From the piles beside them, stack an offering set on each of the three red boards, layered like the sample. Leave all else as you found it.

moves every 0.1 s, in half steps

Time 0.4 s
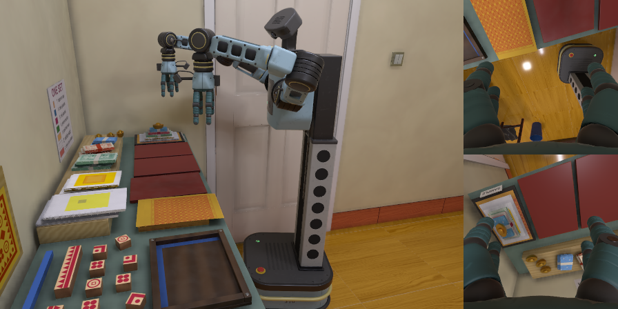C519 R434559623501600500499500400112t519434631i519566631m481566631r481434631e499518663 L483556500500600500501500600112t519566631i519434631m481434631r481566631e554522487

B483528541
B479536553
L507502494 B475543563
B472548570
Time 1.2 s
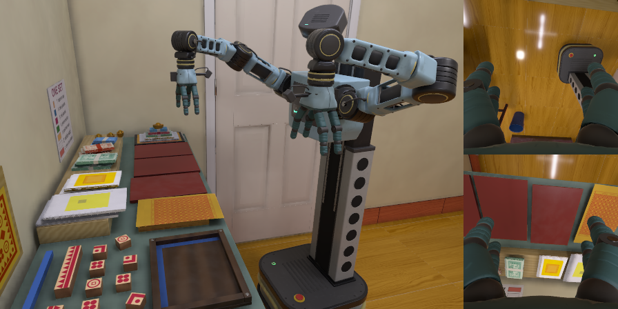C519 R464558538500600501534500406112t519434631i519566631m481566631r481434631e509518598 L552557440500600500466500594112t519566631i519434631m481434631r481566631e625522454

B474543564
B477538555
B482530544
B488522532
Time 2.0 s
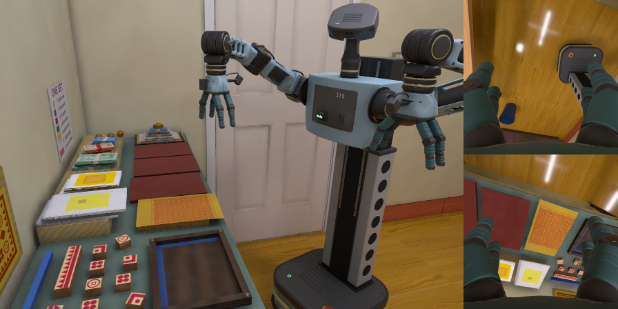C519 R490558499501600500552500415112t519434631i519566631m481566631r481434631e525518566 L597557421500600500448500585112t519566631i519434631m481434631r481566631e666521448

hold
hold
hold
hold
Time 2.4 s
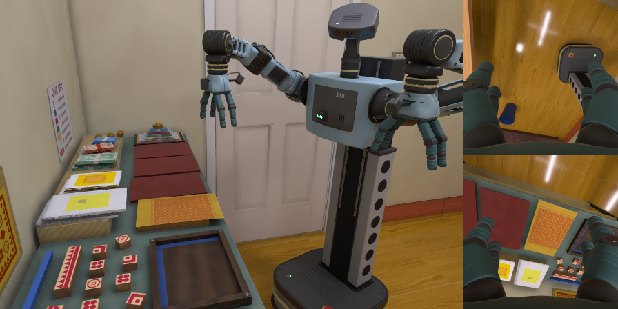C519 R492558498500600500552500415112t519434631i519566631m481566631r481434631e525518566 L598557420500600500448500585112t519566631i519434631m481434631r481566631e666522447

hold
hold
hold
hold
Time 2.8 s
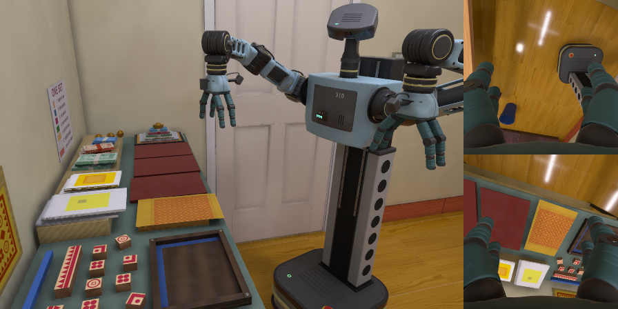C519 R491558499500600500552500415112t519434631i519566631m481566631r481434631e525518566 L597557420500600500448500585112t519566631i519434631m481434631r481566631e666522447

hold
R505504498496498499500
R510512485490494494500
R521522470478490489500
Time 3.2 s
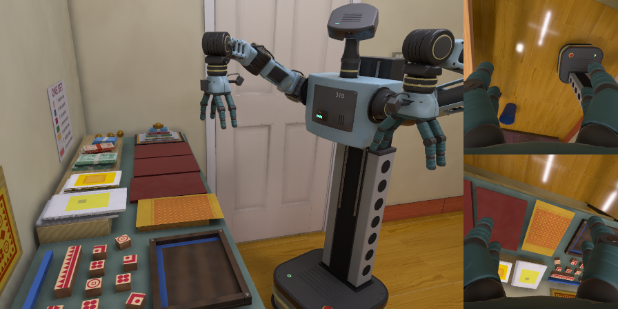C519 R492559497502600497553497416112t519434631i519566631m481566631r481434631e524518566 L597557420500600500448500585112t519566631i519434631m481434631r481566631e666522447

R534528453468486483500e483508515
R549530438456484476500e480508524
R566528425446484468500e476512529
R583522417436486461500e468518537
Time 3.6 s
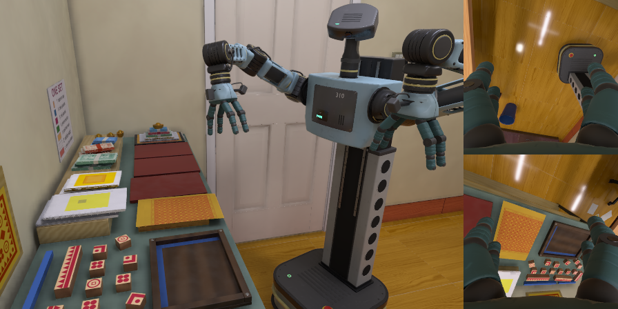C519 R501564485517595474558469425112t519434631i519566631m481566631r481434631e521519570 L597557420500600500448500585112t519566631i519434631m481434631r481566631e666522447

R594508410428492454500e466522542
R599486413421502449500e462524552
R598464421418514441500e459528559
R587444433418528435500e459532565
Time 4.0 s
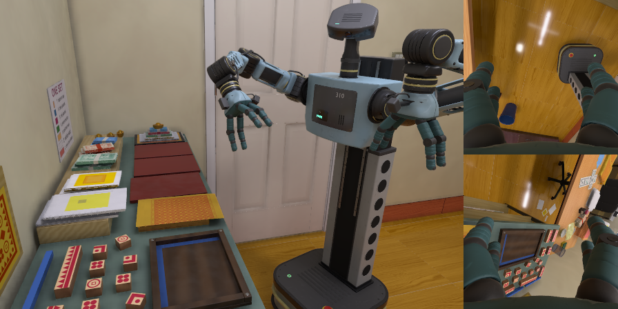C519 R518562470540567438542426447112t519434631i519566631m481566631r481434631e516523577 L597557420500600500448500585112t519566631i519434631m481434631r481566631e666522447

R564434448423544433500e463532565
R532436457435560435500e470532559
R497452460449572443500e478530539
R468474461464582451500
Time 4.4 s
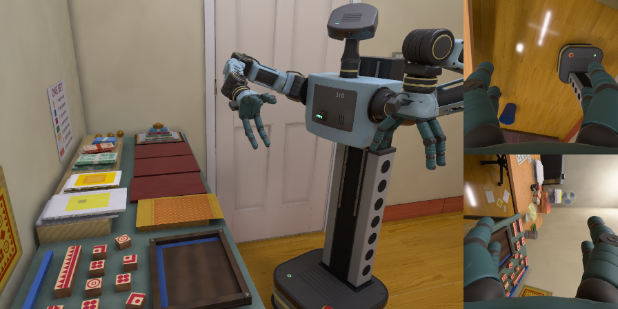C519 R522551460530527408498404472112t519434631i519566631m481566631r481434631e511527587 L597557420500600500448500585112t519566631i519434631m481434631r481566631e666522447

R445498470475590460500
R432522486487596467500e498514488
R426544512498598471500e500512483
R427562538507598477500
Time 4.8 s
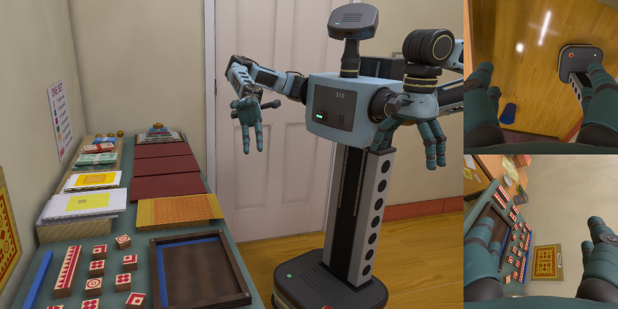C519 R510555458483518403469406488112t519434631i519566631m481566631r481434631e510529586 L597557420500600500448500585112t519566631i519434631m481434631r481566631e666522447

R431576565516596481500
R441582588520592487500
R453580606527586491500
R468574619529580497500
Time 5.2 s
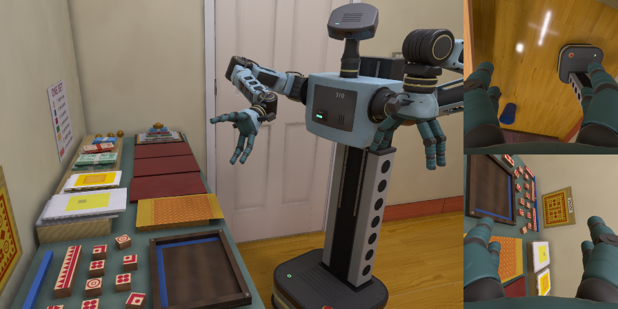C519 R500566469445529422458409496112t519434631i519566631m481566631r481434631e510530584 L597557420500600500448500585112t519566631i519434631m481434631r481566631e666522447

R480564626534574501500e504508480
R488554627533568503500
R495542621533560504500
R502528608531550508500
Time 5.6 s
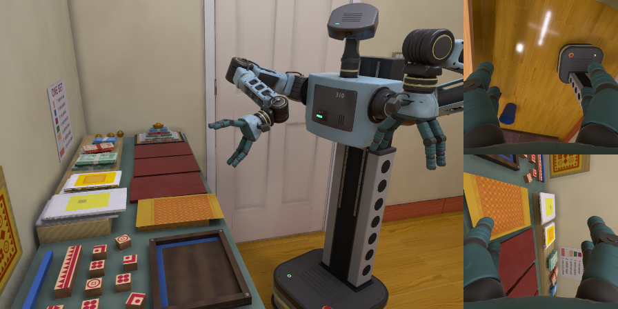C519 R497577492419541458457410496112t519434631i519566631m481566631r481434631e511531582 L597557420500600500448500585112t519566631i519434631m481434631r481566631e666522447

R506518593527542509500
R506510576523532507500
R506506556517524507500
R503502536511516504500
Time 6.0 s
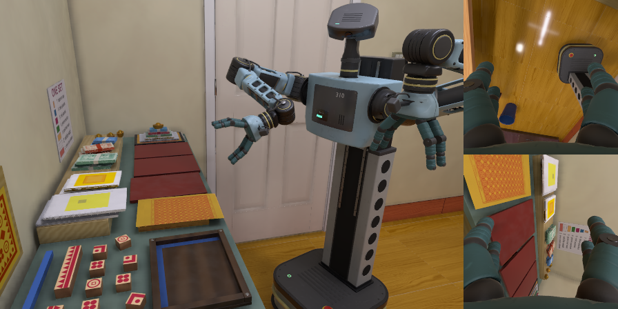C519 R498579504412541477460409491112t519434631i519566631m481566631r481434631e511531580 L597557420500600500448500585112t519566631i519434631m481434631r481566631e666522447

R503502520
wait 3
R501498503
hold
hold
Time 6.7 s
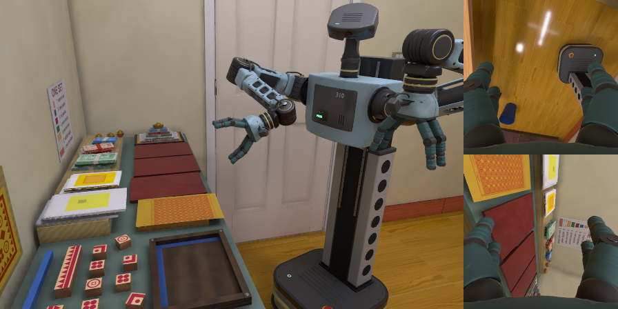C519 R498579506411541481460409491112t519434631i519566631m481566631r481434631e511531579 L597557420500600500448500585112t519566631i519434631m481434631r481566631e666522447

R502498505
hold
hold
R501498503
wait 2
R502512494t500508500i500492500m500492500r500508500
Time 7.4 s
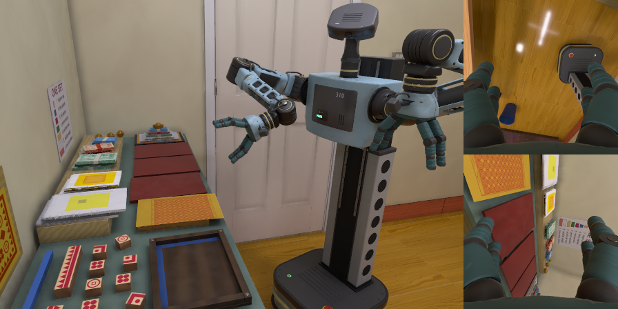C519 R498579506411541481460409491112t519434631i519566631m481566631r481434631e511531579 L597557420500600500448500585112t519566631i519434631m481434631r481566631e666522447

R506528485t500512500i500488500m500488500r500512500
R510544474t500511500i500489500m500489500r500511500
R513552468t500511500i500489500m500489500r500511500
R514560465t500511500i500489500m500489500r500511500
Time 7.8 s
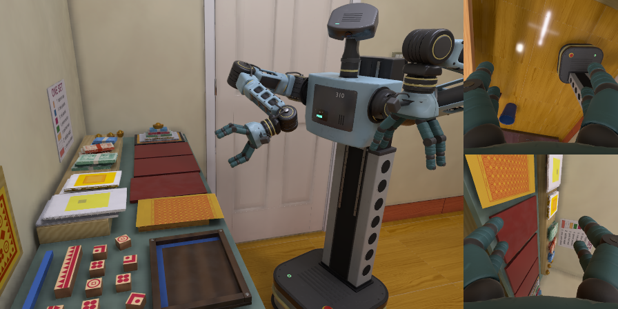C519 R499585502411541481460409491090t519448631i519553631m481553631r481447632e512535574 L597557420500600500448500585112t519566631i519434631m481434631r481566631e666522447

R515564463t500511500i500489500m500489500r500511500
R516566461498498499500t500511500i500489500m500489500r500511500
R516568461t500511500i500489500m500489500r500510500e524540449
R516568459t500511500i500489500m500489500r500511500e526544452
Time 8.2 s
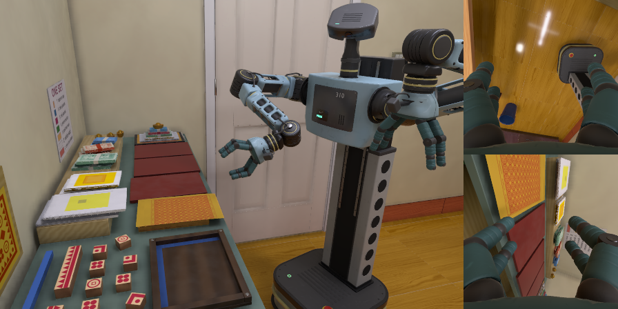C519 R501596495411541481460409491063t519462631i519541632m481541632r481459632e515542566 L597557420500600500448500585112t519566631i519434631m481434631r481566631e666522447

R516568461t500512500i500489500m500489500r500511500e527546455
R514566460t500512500i500488500m500488500r500511500e528548457
R511566461t500513499i500488499m500488499r500512499e532546459
R508564462t500512499i500487499m500487499r500513499
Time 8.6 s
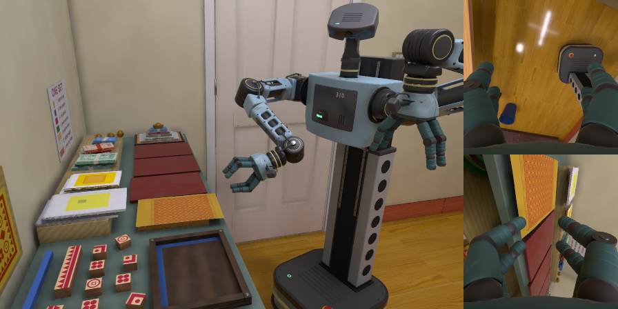C519 R503606489411541481460409491039t519474632i519529632m481529632r481470632e520550559 L597557420500600500448500585112t519566631i519434631m481434631r481566631e666522447

R503560465t500506500i500488500m500488500r500513500
R497552471t500504500i500495500m500495500r500505500
R490544477t500502500i500495500m500495500r500505500
R484534485t500503499i500496499m500496499r500504499
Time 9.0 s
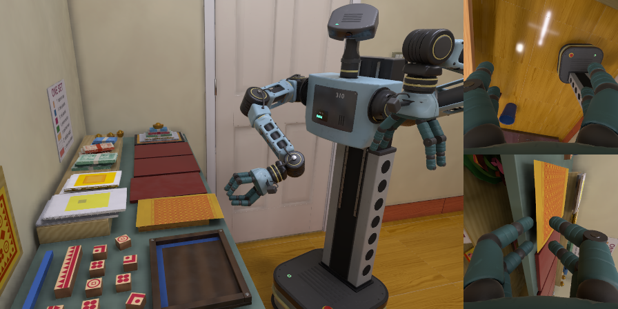C519 R503617482411541480460409491018t519484631i519518631m481518631r481482631e525557554 L597557420500600500448500585112t519566631i519434631m481434631r481566631e666522448

R480524490t500507497i500489496m500489496r500511496
R484514496t500502500i500496499m500496499r500504499
Rt500504499i500493498m500493498r500507498
Rt500497502i500504502m500504502r500496502
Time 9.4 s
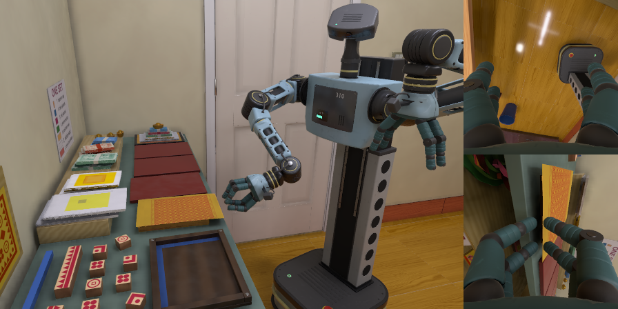C519 R501620481411541480460409491006t519488630i519511629m481511629r481489629e526559554 L597557420500600500448500585112t519566631i519434631m481434631r481566631e666522448

Rt500497501
hold
hold
R484500498
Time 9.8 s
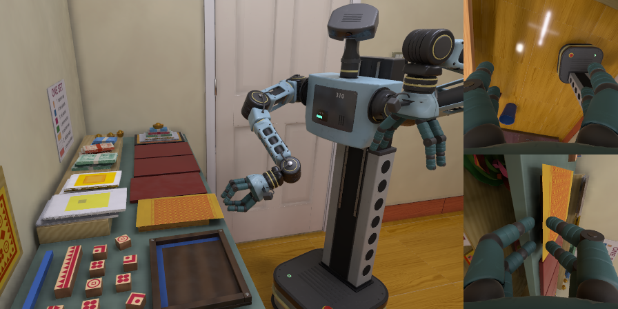C519 R501620481411541480460409491013t519485631i519514631m481514631r481485631e525559554 L597557420500600500448500585112t519566631i519434631m481434631r481566631e666522448

R470502494
R465502495
R471502497
R483500500
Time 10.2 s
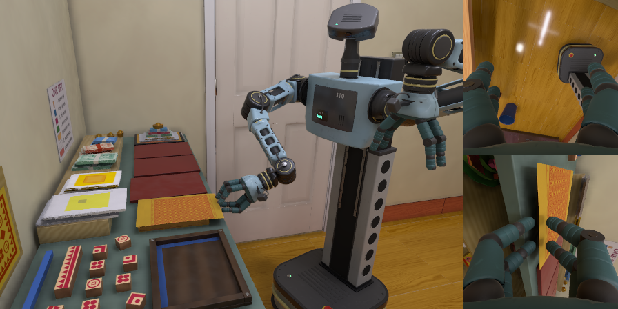C519 R496621480411541480460409491013t519485631i519515631m481515631r481485631e525560554 L597557420500600500448500585112t519566631i519434631m481434631r481566631e666522448

R493498501500500500500
Re504494495
hold
hold
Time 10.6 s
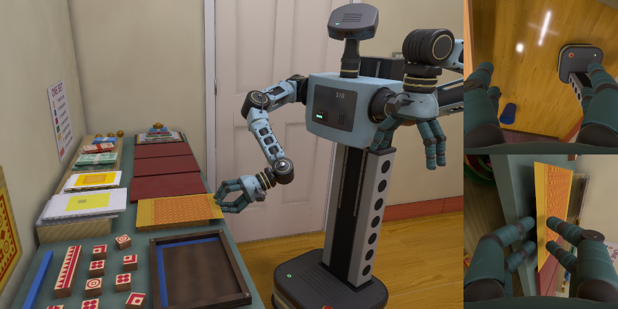C519 R495621479411541480460409491013t519485631i519515631m481515631r481485631e525559554 L597557420500600500448500585112t519566631i519434631m481434631r481566631e666522447

hold
hold
R501496503t500505500i500495500m500495500r500505500
R501492503
R499490502i500495500m500495500r500505500
